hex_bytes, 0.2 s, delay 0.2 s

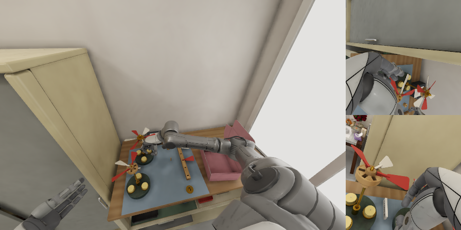R -141 588 449, -13 99 -9, -96 -10 24, 7, tips 17 34 122, 19 68 124, 6 47 79, -11 44 71. L -320 413 193, 41 1 91, 50 -84 -22, 104, tips 9 10 133, 25 -112 135, 6 -113 135, -11 -113 131. Base. Camera 1626, 0 56 83, 100 0 0

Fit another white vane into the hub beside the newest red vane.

66B7268797FE7CE9CCEFB800800800800800800800800800800800800800800800800800800000800800800800800800800800800800800800800800800
